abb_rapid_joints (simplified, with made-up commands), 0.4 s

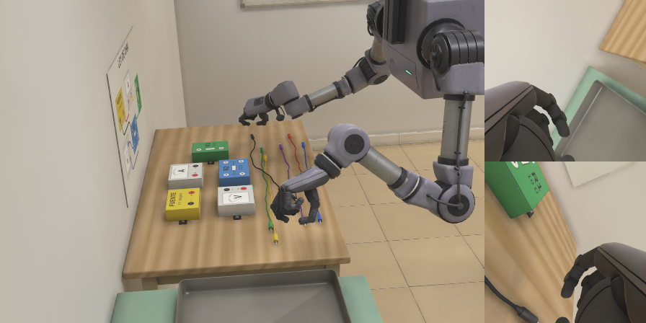R joints -20 45 92 -14 -42 40, 399 -630 59, 2 -55 -84, 96 -21 16, 11, tips 16 28 109, 22 65 109, 5 43 75, -11 40 66, -27 37 60. L joints 0 14 131 0 -83 -15, 462 360 207, 21 38 -90, -96 24 -12, 10, tips 16 -29 108, 22 -64 110, 5 -44 74, -11 -40 66, -27 -38 60. Torso joints 599. Base. Camera 704 1511 918, -11 -90 -42, -99 14 -6
T_ROB_R: MoveAbsJ [-20.0,45.1,91.7,-13.8,-42.4,39.9], v10, fine, tool0;
T_ROB_R: g_MoveTo 10.9;
T_ROB_R: Set_thumb [15.6,28.1,108.5];
T_ROB_R: Set_index [22.5,64.6,109.5];
T_ROB_R: Set_middle [5.0,43.3,74.6];
T_ROB_R: Set_ring [-11.3,39.9,66.2];
T_ROB_R: Set_little [-27.0,37.4,59.6];
T_ROB_L: MoveAbsJ [-0.1,14.2,131.0,0.2,-82.9,-14.8], v10, fine, tool0;
T_ROB_L: g_MoveTo 10.3;
T_ROB_L: Set_thumb [15.6,-28.7,108.5];
T_ROB_L: Set_index [22.4,-64.1,109.7];
T_ROB_L: Set_middle [5.0,-43.9,74.2];
T_ROB_L: Set_ring [-11.3,-39.9,66.1];
T_ROB_L: Set_little [-27.0,-37.7,59.9];
Set_torso [598.8];
Set_base [0.0,0.0,0.0];

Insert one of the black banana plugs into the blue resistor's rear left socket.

T_ROB_R: MoveAbsJ [-18.9,43.2,89.8,-17.6,-41.5,39.8], v40, fine, tool0;
T_ROB_R: Set_thumb [15.6,28.2,108.5];
T_ROB_R: Set_index [22.4,64.8,109.5];
T_ROB_R: Set_middle [5.0,43.3,74.2];
T_ROB_R: Set_ring [-11.5,40.3,65.7];
T_ROB_R: Set_little [-27.3,37.4,59.1];
T_ROB_L: MoveAbsJ [-0.1,14.5,131.0,0.4,-82.9,-14.7], v10, fine, tool0;
T_ROB_L: g_MoveTo 10.5;
T_ROB_L: Set_thumb [15.5,-28.2,107.9];
T_ROB_L: Set_index [22.5,-63.5,109.7];
T_ROB_L: Set_middle [5.0,-43.7,74.6];
T_ROB_L: Set_ring [-11.3,-39.9,66.0];
T_ROB_L: Set_little [-27.1,-37.7,60.0];
Set_base [-0.1,0.0,0.0];
